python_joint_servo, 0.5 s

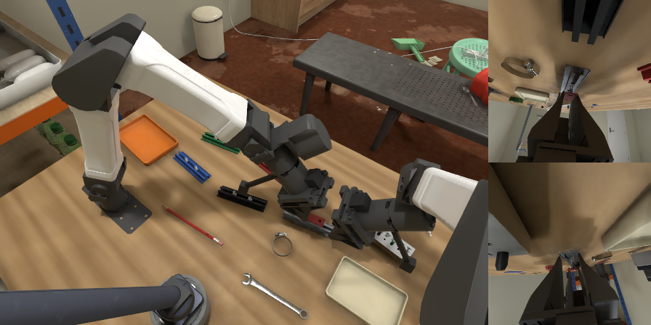R joints 13 9 124 47 44 -90, 313 -150 16, -16 70 -70, -97 -22 0, 30. L joints 54 18 111 13 74 -19, 298 -77 32, 14 -64 -76, 98 21 0, 19. Camera -9 -165 583, 48 40 -78, 63 -78 -1
right.servo_j([0.222, 0.160, 2.169, 0.819, 0.775, -1.575])
right.gripper.move(0.030)
left.servo_j([0.936, 0.309, 1.945, 0.224, 1.300, -0.331])
left.gripper.move(0.019)

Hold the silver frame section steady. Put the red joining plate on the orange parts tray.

right.gripper.move(0.026)
left.servo_j([0.936, 0.275, 1.909, 0.286, 1.300, -0.331])
left.gripper.move(0.014)
